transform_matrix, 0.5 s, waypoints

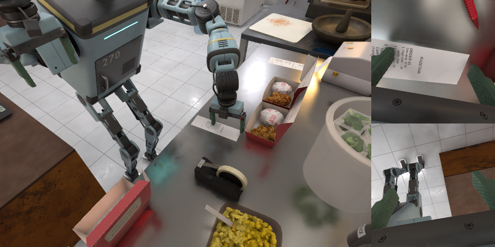R 276 -332 370, 0 0 -100, 0 -100 0, 110. L 620 39 20, 12 1 -99, 99 11 12, 110. Camera 844 -515 670, -42 53 -73, 81 58 -4
right matrix: 1.000 0.000 0.000 0.276 0.000 -1.000 0.000 -0.332 0.000 0.000 -1.000 0.370; gripper: 0.110
left matrix: -0.110 0.987 0.117 0.620 0.994 0.110 0.005 0.039 -0.008 0.117 -0.993 0.020; gripper: 0.110

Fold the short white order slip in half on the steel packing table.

left matrix: -0.109 0.988 0.110 0.605 0.994 0.109 0.006 0.034 -0.006 0.110 -0.994 0.032; gripper: 0.105
